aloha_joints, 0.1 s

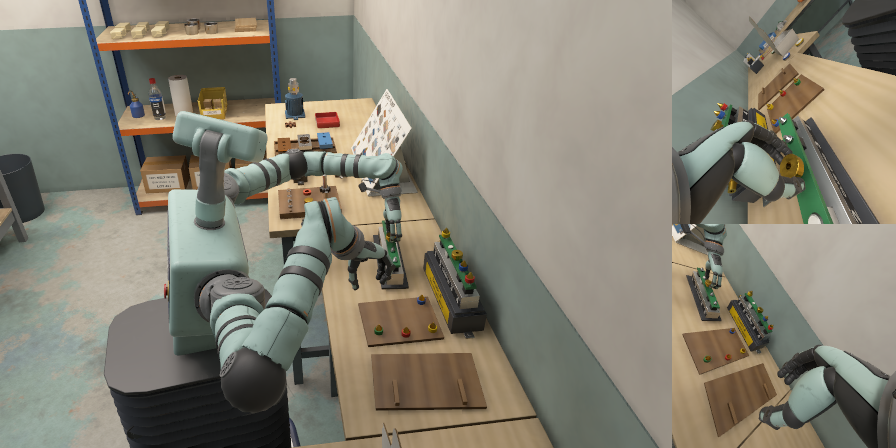R joints 95 114 -38 136 141 -96 74, 349 -272 335, 0 0 -100, 98 18 0, 42, tips 13 12 105, 18 66 105, 3 67 105. L joints 79 55 -58 73 140 -88 -36, 580 176 100, 0 0 -100, 2 100 0, 28, tips 12 -19 105, 18 -60 105, 4 -59 105. Torso joints 194. Base. Camera 76 -1029 1002, 22 80 -55, 96 -27 -1
[1.377, 0.967, -1.008, 1.282, 2.449, -1.540, -0.624, 0.35, 0.012, -0.019, 0.105, 0.018, -0.060, 0.105, 0.004, -0.059, 0.105, 1.652, 1.994, -0.658, 2.367, 2.459, -1.670, 1.294, 0.52, 0.013, 0.012, 0.105, 0.018, 0.066, 0.105, 0.003, 0.067, 0.105, 0.194, 0.000, 0.000, 0.000]

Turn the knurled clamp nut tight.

[1.350, 1.088, -1.049, 1.516, 2.167, -1.205, -0.250, 0.46, 0.013, -0.014, 0.105, 0.018, -0.064, 0.105, 0.004, -0.063, 0.105, 1.652, 1.995, -0.659, 2.367, 2.458, -1.669, 1.293, 0.53, 0.013, 0.011, 0.105, 0.018, 0.066, 0.106, 0.003, 0.067, 0.105, 0.194, 0.000, 0.000, 0.000]
